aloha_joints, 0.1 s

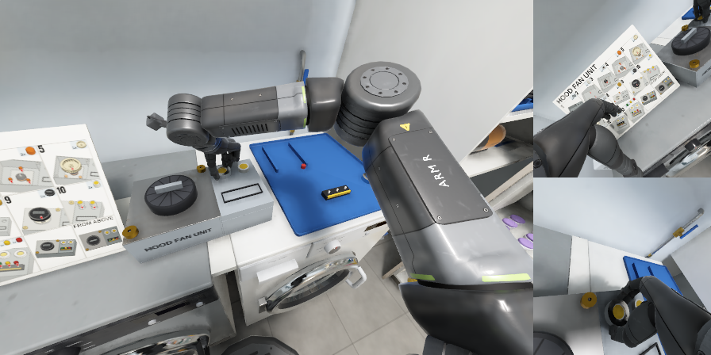R joints 121 14 -108 89 78 -91 109, 562 -57 109, 0 0 -100, 80 -60 0, 46, tips 15 17 124, 24 78 126, 6 78 126, -9 39 58, -21 39 53. L joints 125 100 -76 124 97 -92 20, 331 422 204, 0 0 -100, -100 9 0, 96, tips 15 12 123, 21 -106 124, 4 -106 125, -13 -107 122, -28 -104 102. Torso joints 206. Base. Head -20 35. Camera 141 -28 448, 69 -28 -67, -34 -94 5
[2.176, 1.750, -1.323, 2.163, 1.691, -1.598, 0.347, 1.00, 0.015, 0.012, 0.123, 0.021, -0.106, 0.124, 0.004, -0.106, 0.125, -0.013, -0.107, 0.122, -0.028, -0.104, 0.102, 2.107, 0.240, -1.878, 1.553, 1.358, -1.590, 1.911, 0.48, 0.015, 0.017, 0.124, 0.024, 0.078, 0.126, 0.006, 0.078, 0.126, -0.009, 0.039, 0.058, -0.021, 0.039, 0.053, 0.206, 0.000, 0.000, 0.000, -0.350, 0.610]

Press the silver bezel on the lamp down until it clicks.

[2.175, 1.748, -1.324, 2.162, 1.689, -1.597, 0.347, 1.00, 0.015, 0.012, 0.123, 0.021, -0.106, 0.124, 0.004, -0.106, 0.125, -0.013, -0.107, 0.122, -0.028, -0.104, 0.102, 2.106, 0.240, -1.878, 1.551, 1.360, -1.590, 1.909, 0.54, 0.015, 0.013, 0.124, 0.024, 0.081, 0.126, 0.006, 0.081, 0.126, -0.009, 0.039, 0.058, -0.021, 0.039, 0.053, 0.206, 0.000, 0.000, 0.000, -0.350, 0.610]
